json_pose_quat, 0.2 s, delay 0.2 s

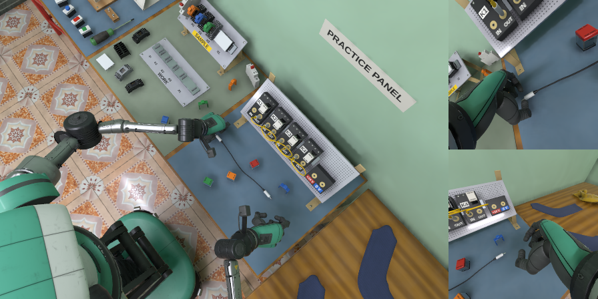R 560 -218 119, 45 36 -82, 62 -78 0, 11, tips 17 29 106, 17 66 108, 6 44 74, -10 40 66, -21 39 60. L 626 123 8, 0 0 -100, -100 1 0, 11, tips 17 -29 107, 18 -65 108, 6 -44 74, -10 -40 66, -22 -39 60. Base. Camera 382 -212 1125, 19 23 -95, 77 -64 0
{"right": {"position": [0.560, -0.218, 0.119], "rotation": [0.097, -0.900, -0.315, -0.285], "gripper": 0.011, "thumb": [0.017, 0.029, 0.106], "index": [0.017, 0.066, 0.108], "middle": [0.006, 0.044, 0.074], "ring": [-0.010, 0.040, 0.066], "little": [-0.021, 0.039, 0.060]}, "left": {"position": [0.626, 0.123, 0.008], "rotation": [0.001, -0.702, 0.712, 0.000], "gripper": 0.011, "thumb": [0.017, -0.029, 0.107], "index": [0.018, -0.065, 0.108], "middle": [0.006, -0.044, 0.074], "ring": [-0.010, -0.040, 0.066], "little": [-0.022, -0.039, 0.060]}, "base": [0.000, 0.000, 0.000]}

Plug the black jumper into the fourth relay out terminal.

{"right": {"index": [0.017, 0.066, 0.107], "middle": [0.006, 0.044, 0.073]}, "left": {"position": [0.626, 0.122, -0.008], "rotation": [0.001, -0.702, 0.712, -0.001], "thumb": [0.017, -0.028, 0.107], "ring": [-0.010, -0.040, 0.065]}}
